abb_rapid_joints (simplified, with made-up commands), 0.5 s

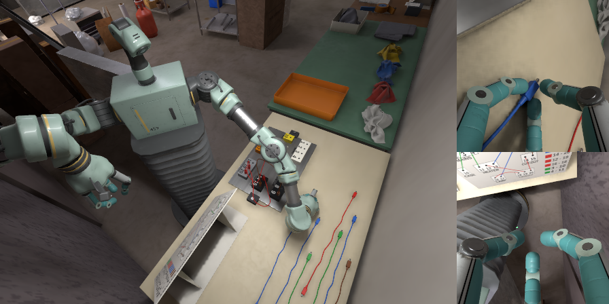R joints 123 29 -89 96 -106 130 -66, 436 -124 467, 0 0 -100, -1 -100 0, 23, tips 0 -20 147, 17 10 146, -17 9 146. L joints 70 31 -119 39 -144 114 106, 460 548 17, -48 65 -58, -35 47 81, 18, tips 0 18 147, 15 -6 146, -15 -6 146. Torso joints 439. Base. Camera 762 154 947, -59 8 -80, 27 96 -10
T_ROB_R: MoveAbsJ [123.0,29.0,-88.8,96.0,-105.8,129.9,-65.6], v10, fine, tool0;
T_ROB_R: g_MoveTo 22.6;
T_ROB_R: Set_thumb [0.0,-19.7,146.8];
T_ROB_R: Set_index [16.6,9.5,146.4];
T_ROB_R: Set_middle [-16.5,9.5,146.4];
T_ROB_L: MoveAbsJ [70.0,31.3,-119.1,38.6,-143.8,114.4,105.8], v10, fine, tool0;
T_ROB_L: g_MoveTo 17.8;
T_ROB_L: Set_thumb [0.0,17.9,146.6];
T_ROB_L: Set_index [15.3,-6.2,145.9];
T_ROB_L: Set_middle [-15.0,-6.4,145.8];
Set_torso [438.7];
Set_base [0.0,0.0,0.0];

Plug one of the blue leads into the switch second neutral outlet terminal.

T_ROB_R: MoveAbsJ [123.0,29.1,-88.7,96.0,-105.8,129.9,-65.5], v10, fine, tool0;
T_ROB_R: g_MoveTo 23.0;
T_ROB_R: Set_thumb [0.0,-19.8,146.8];
T_ROB_R: Set_index [16.8,9.7,146.5];
T_ROB_R: Set_middle [-16.8,9.7,146.6];
T_ROB_L: MoveAbsJ [69.7,31.3,-119.0,38.5,-143.7,114.2,105.9], v10, fine, tool0;
T_ROB_L: g_MoveTo 0.0;
T_ROB_L: Set_thumb [0.0,15.9,146.6];
T_ROB_L: Set_index [-0.3,-1.4,138.2];
T_ROB_L: Set_middle [0.5,-1.6,138.2];
Set_base [0.0,0.2,0.0];
